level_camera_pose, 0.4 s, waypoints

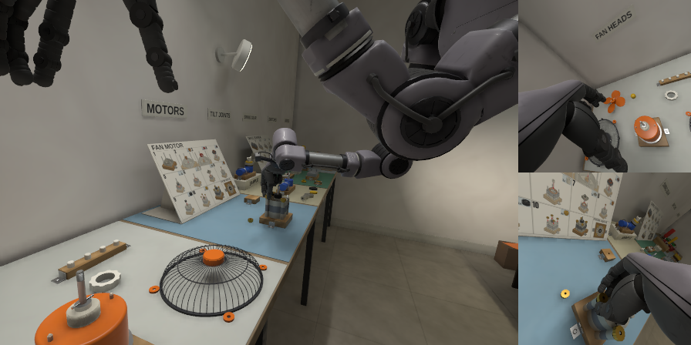R 42 253 855, -1 100 -1, -22 1 98, 15, tips 14 30 124, 22 60 125, 5 61 125, -12 43 56, -28 40 51. L -145 -34 236, 0 100 0, 100 0 4, 96, tips 15 12 123, 26 -105 124, 5 -106 125, -16 -106 122, -40 -102 103. Base. Camera 360, 1 20 98, 100 -5 0
R511563464499600499478501598015t500500500i500500500m500500500r500500500l500500500 L464491309500600500600500504096t500500500i500500500m500500500r500500500l500500500 B500500500

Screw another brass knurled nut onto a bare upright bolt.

R511564464500600499418500557017t500499500i500502500m500500499 L464492309500600500600500504096
